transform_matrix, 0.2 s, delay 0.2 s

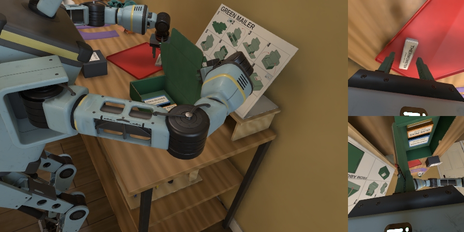R 586 -159 220, 0 77 -64, -100 -1 0, 2. L 677 299 44, 14 20 -97, -79 62 1, 58. Base. Camera 37 -819 747, 44 62 -65, 87 -48 12
right matrix: 0.008 -1.000 -0.004 0.586 -0.641 -0.008 0.767 -0.159 -0.767 -0.004 -0.641 0.220; gripper: 0.002
left matrix: -0.601 -0.786 0.144 0.677 -0.761 0.618 0.197 0.299 -0.244 0.009 -0.970 0.044; gripper: 0.058
base: 0.000 0.000 0.000

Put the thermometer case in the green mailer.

right matrix: 0.007 -1.000 -0.004 0.586 -0.642 -0.007 0.767 -0.159 -0.767 -0.002 -0.642 0.220; gripper: 0.000
left matrix: -0.608 -0.781 0.145 0.681 -0.756 0.625 0.196 0.304 -0.244 0.009 -0.970 0.025
